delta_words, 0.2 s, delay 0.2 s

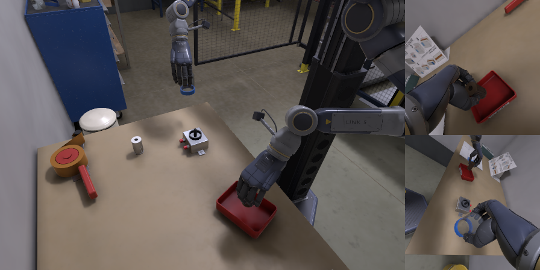R -57 497 864, 1 100 0, 15 0 -99, 48, tips 16 18 124, 21 81 126, 4 80 125, -12 73 122, -27 75 109. L 134 582 409, 0 100 0, 79 0 61, 28, tips 16 -27 124, 20 -71 126, 4 -69 125, -12 -65 122, -28 -67 109. Base. Camera 1471, 0 67 74, 100 -1 0

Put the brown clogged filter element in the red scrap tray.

R right 0 close 15t504540486i499475495m501485497r500500500l500500500 L down 14 away 1 close 15t501485496i500512497m500505499r500500500l500500500 B500500500
